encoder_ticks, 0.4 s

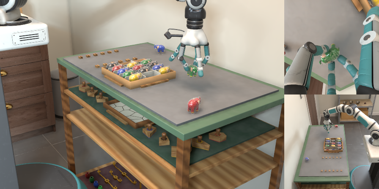R joints 41 59 59 0 62 -33, 586 -461 105, 0 0 -100, 99 -15 0, 31, tips 0 -24 147, 104 -34 137, 14 19 146, -14 19 147, -104 -34 137. Torso joints 679. Base. Camera -307 -1413 522, 53 76 -38, 82 -57 0
2518,2718,2723,2052,2749,1677,31,0,-24,147,104,-34,137,14,19,146,-14,19,147,-104,-34,137,679,0,0,2048

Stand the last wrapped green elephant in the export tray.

2499,2623,2897,2049,2668,1379,16,0,-20,146,107,-35,134,13,16,146,-13,16,146,-107,-35,134,679,0,0,2048
